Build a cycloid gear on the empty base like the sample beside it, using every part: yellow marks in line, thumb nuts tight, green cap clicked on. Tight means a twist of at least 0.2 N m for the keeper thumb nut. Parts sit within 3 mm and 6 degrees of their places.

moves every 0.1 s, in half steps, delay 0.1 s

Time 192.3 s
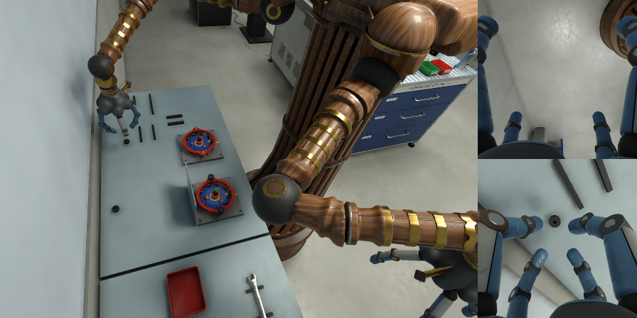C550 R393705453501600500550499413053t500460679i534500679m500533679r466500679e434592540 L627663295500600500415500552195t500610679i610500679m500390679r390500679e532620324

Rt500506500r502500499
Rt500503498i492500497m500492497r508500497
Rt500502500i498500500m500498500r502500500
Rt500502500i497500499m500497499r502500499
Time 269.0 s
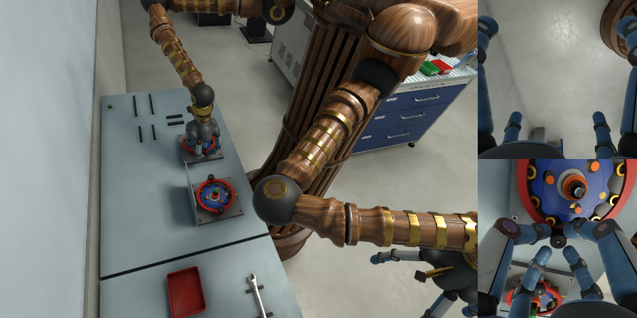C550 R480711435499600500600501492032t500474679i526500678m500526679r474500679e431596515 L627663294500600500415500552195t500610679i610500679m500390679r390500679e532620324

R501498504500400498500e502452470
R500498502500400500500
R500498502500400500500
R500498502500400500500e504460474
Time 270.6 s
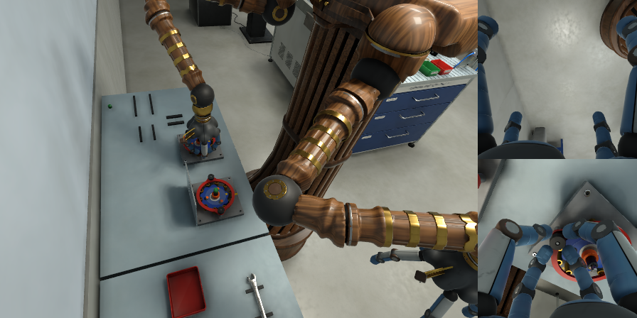C550 R480711435500600500483500599027t500477679i524500679m500523679r477500679e434574500 L627663294500600500415500552195t500610679i610500679m500390679r390500679e532620324

R500500502500538500500t500504500i496500500m500499500r501500500e497512508
R502500502500556500500t500499500i495500500
R502500502500572500500t500502498i497500498m499495497r506499497
R502500502500586500500t500506496i491501494m499488494r513499494
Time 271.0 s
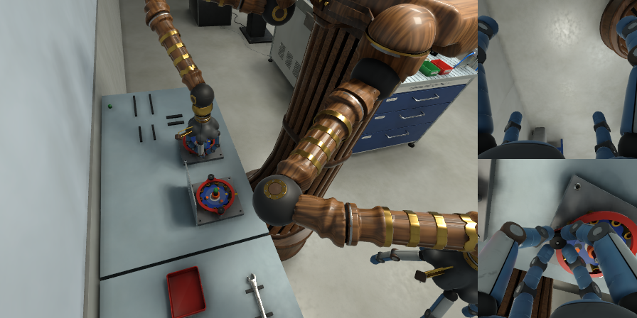C550 R480711435500600500512500599024t500479679i521500679m501523679r478501680e433577502 L627663294500600500415500552195t500610679i610500679m500390679r390500679e532620324

R502500502500594500500t500511495i485501491m499483491r518499491e495540523
R502500502500596502500t500510495i484502491m499483491r517499491
R502498502500598502500
R502498502498598500500e497546532
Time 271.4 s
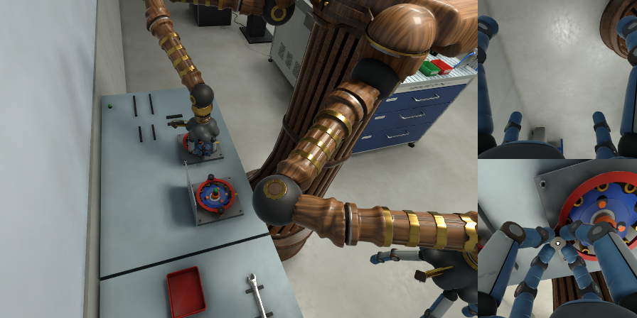C550 R480711435500600501573500569020t500481678i520498678m501521678r481501679e431585508 L627663294500600500415500552195t500610679i610500679m500390679r390500679e532620324

R502498502498598500500
R502498502500598502500e501546520
R502498502500598500500
R502498502500598500500e503544523
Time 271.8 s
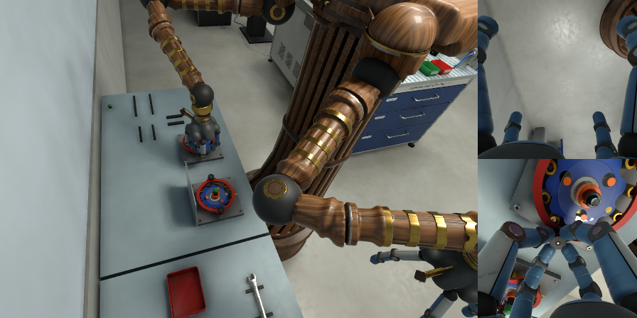C550 R480711435500600500600500500020t500481678i520498678m502521678r481501679e431596515 L627663295500600500415500552195t500610679i610500679m500390679r390500679e532620324

R502498500500598500500
R502498500500598500500
R502498500500598502500
R502498500500598502500e510552518
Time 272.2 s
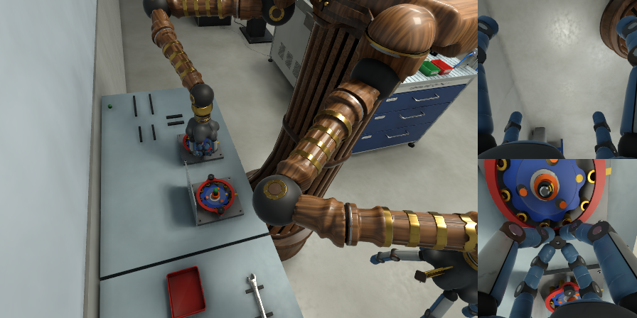C550 R480712435500600500573500432020t500481678i520498678m502520678r481501679e432607521 L627663294500600500415500552195t500610679i610500679m500390679r390500679e532620324

R502498500500598500500
R502498500498598500500i485504492m497485492r516498491e513552522
R502498500498600502500
R502498500500602500500
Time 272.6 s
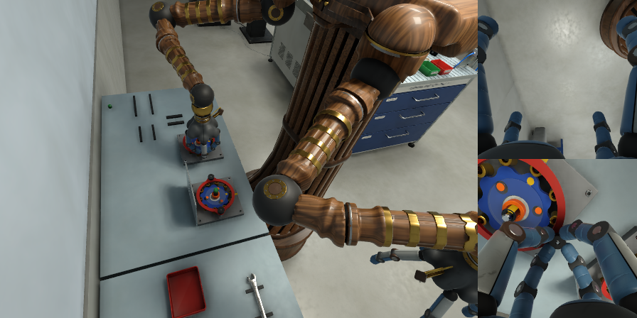C550 R480712435500600500506500400020t500481678i520497678m502520678r481501679e435618526 L627663295500600500415500552195t500610679i610500679m500390679r390500679e532620324

R500498500500604500500e522560517
R500498500500604502500
R500498500500604502500
R500498500498602502500e528564514
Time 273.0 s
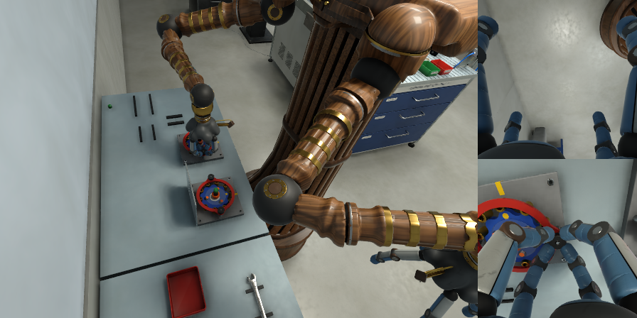C550 R480712435500600501433500425020t500480678i520498678m501520678r481500679e440632530 L627663295500600500415500552195t500610679i610500679m500390679r390500679e532620324

R500498500498602502500
R500498500500604500500e535564509
R500498500500604500500
R500498500500602502500t501511494i487503493m499485492r517500491
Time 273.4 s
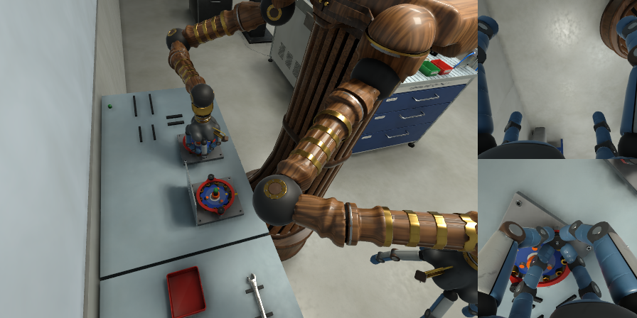C550 R480712435501600500400501495020t500481678i520498678m500520678r480500679e447647533 L627663294500600500415500552195t500610679i610500679m500390679r390500679e532620324

R500498502500602502500e546568501
R500498502500588502500
R500498502500546502500
R500498502500512502500
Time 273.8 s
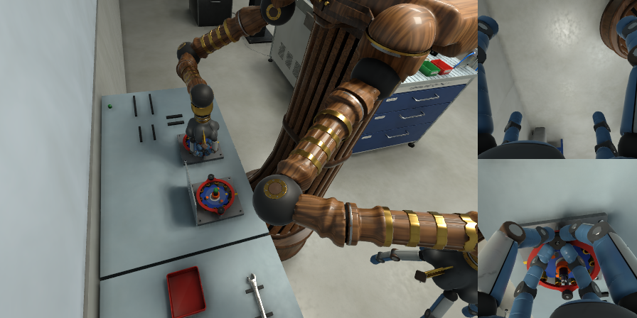C550 R480712435501600500423500564020t500481678i520498678m500520678r480500679e457662535 L627663294500600500415500552195t500610679i610500679m500390679r390500679e532620324

hold
hold
Rt500506497i492501496m500490495r511500494
R500498502500494500500t500501499i499500499m500498499r502500499
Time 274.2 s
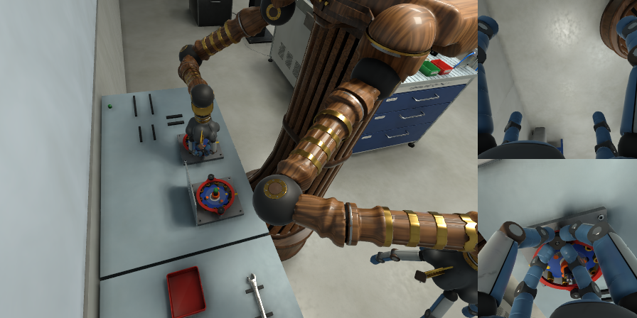C550 R480712435500600500427500568020t500481678i520499678m500520678r480500679e458663534 L627663294500600500415500552195t500610679i610500679m500390679r390500679e532620324

R500498502500484500500t500499500i501500500m500501500r499500500
R500498502500472502500t500499500i501500500m500501500r499500500e480474499
R502498502500452500500t500498500i502500500m500502500r499500500
R502498502500432500500t500498500i503500500m501502500r498501500
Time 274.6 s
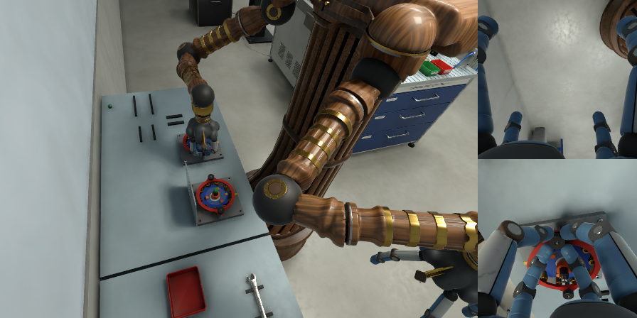C550 R480711435499600500417499556024t500479678i521498678m500522679r477500680e456660534 L627663294500600500415500552195t500610679i610500679m500390679r390500679e532620324

R500500502498412500500t500497499m501503499r497501499e456438498
R499500504500398498500
R499498504500394498500t500498500i502501500m500502500r497500499e457428490
R502498502498396498500m499501501
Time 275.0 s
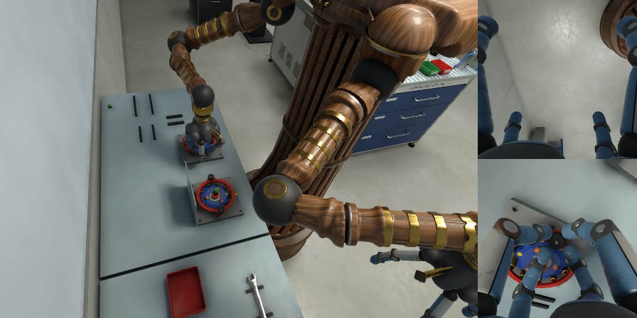C550 R480712435499600501400500490030t500476677i524498678m501525678r475501679e447648533 L627663294500600500415500552195t500610679i610500679m500390679r390500679e532621324

R502498502498398500500t500499501i502501500e468432487
R502498502500398500500t500499501
R500498502500398498500
R500498502500398498500e476436482
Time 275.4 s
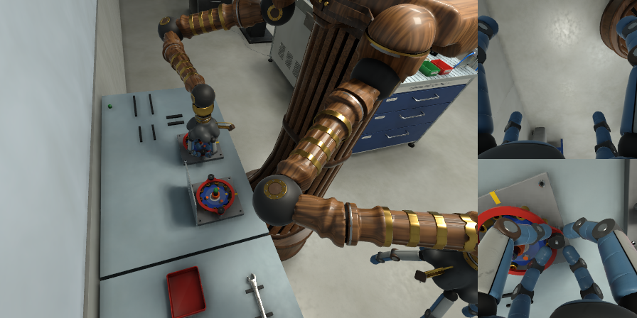C550 R480712435499600500437500422032t500474679i526499678m500526679r473500678e440633530 L627663294500600500415500552195t500610679i610500679m500390679r390500679e532620324

R501500504500398500500
R502498502500398500500
R502498502500398498500e483440477
R500498502500398498500
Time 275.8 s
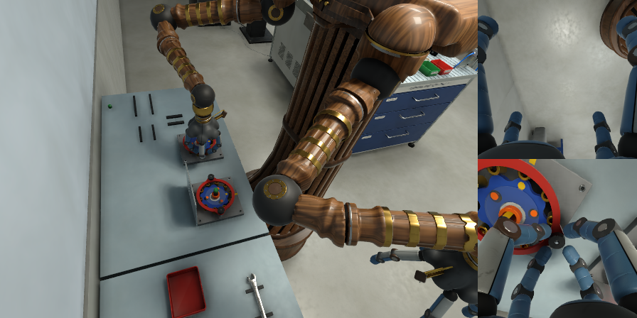C550 R480712435500600500520500402032t500474679i526499678m500526679r473500678e434616524 L627663294500600500415500552195t500610679i610500679m500390679r390500679e532620324

R499500504500400500500e487440476
R499498504500402500500
R502498502500402500500
R502500502500402500500
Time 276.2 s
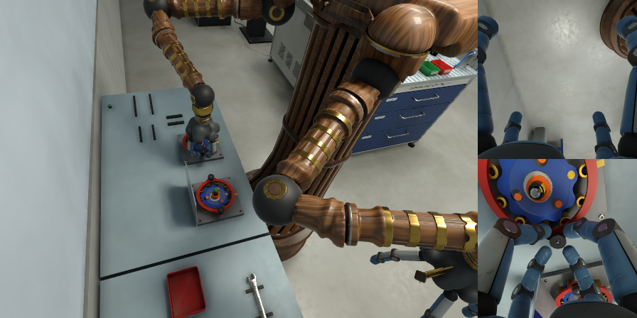C550 R480712435499600500577501436032t500474679i526499678m500526679r473500678e432606520 L627663294500600500415500552195t500610679i610500679m500390679r390500679e532620324

R501500504500404498500e496450475
R499498504500404498500
R500498502500402500500
R502498502500402500500e501452468
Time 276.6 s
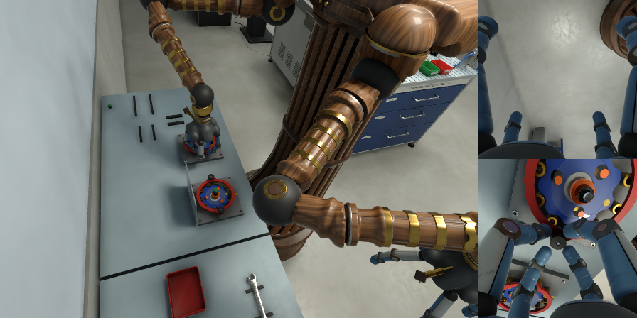C550 R480712435500600500600500505032t500474679i526499678m500526679r473500678e431595515 L627663294500600500415500552195t500610679i610500679m500390679r390500679e532620324

R502498502500402500500
R500498502500402500500
R500500502500404500500
R499500504500404500500e507460469
